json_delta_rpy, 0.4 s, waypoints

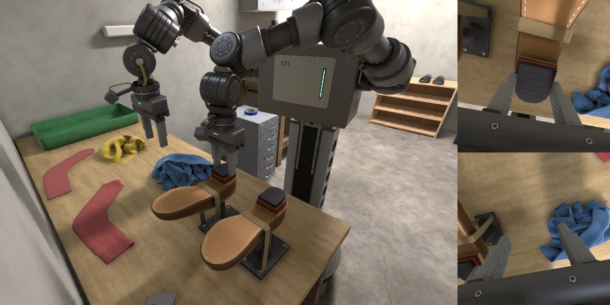R 622 -211 255, 0 0 -100, -13 -99 0, 67. L 558 -20 194, 1 0 -100, -12 -99 0, 46. Base. Camera 962 318 537, -68 -54 -49, -61 79 -3

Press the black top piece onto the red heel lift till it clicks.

{"right": {"position": {"x": 0.0, "y": 0.3, "z": -0.4}}, "left": {"position": {"x": 0.2, "y": 0.8, "z": 1.7}, "grip": 0.58}, "base": {"forward": -0.1, "left": 0.0, "turn_left": 0.0}}
